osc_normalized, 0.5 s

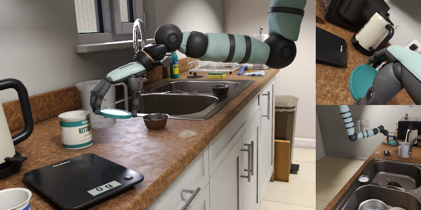R 408 351 239, 18 14 -97, 72 66 23, 84, tips 15 -2 124, 25 95 125, 5 99 125, -15 94 122, -37 90 109. Base. Camera -71 1044 429, 45 -87 -21, -89 -44 -6

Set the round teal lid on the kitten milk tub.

[0.332, 0.051, 0.142, 0.065, 0.023, -0.523, -0.44, 0.007, 0.004, -0.001, 0.000, 0.000, 0.000, 0.000, 0.000, 0.000, 0.000, 0.000, 0.000, 0.000, 0.000, 0.000, 0.000, 0.000, 0.000]
